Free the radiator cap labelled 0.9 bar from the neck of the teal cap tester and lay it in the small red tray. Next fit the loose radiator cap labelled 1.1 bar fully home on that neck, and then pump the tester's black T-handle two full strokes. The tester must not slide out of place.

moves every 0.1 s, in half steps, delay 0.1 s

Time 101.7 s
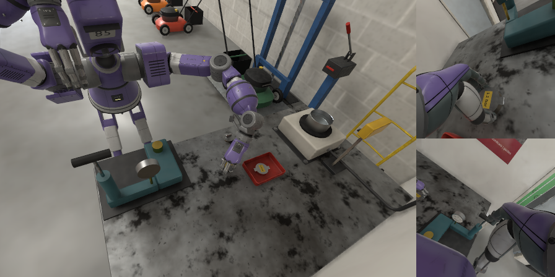C549 R423577368497600506545506411096t515488623i521606624m504606625r487607622e354569364 L537672366501600500550500587048t515485624i525421626m506423625r490458557e525609453

L423424511
L414432513
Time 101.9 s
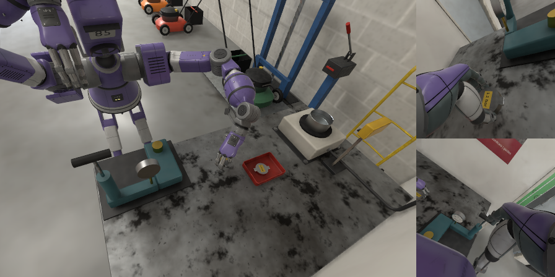C549 R423577368497600506545506411096t515488623i521606624m504606625r487607622e354569364 L532666366501600500550500587048t515485624i525421626m506423625r490458556e524607455

L409440514
L405446516
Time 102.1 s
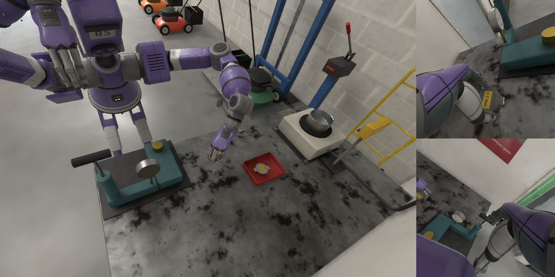C549 R423577368497600506545506411096t515488623i521606624m504606625r487607622e354569364 L522658368501600500550500587048t515485624i525421626m506423625r490457556e524603459

L402452514
L399460515
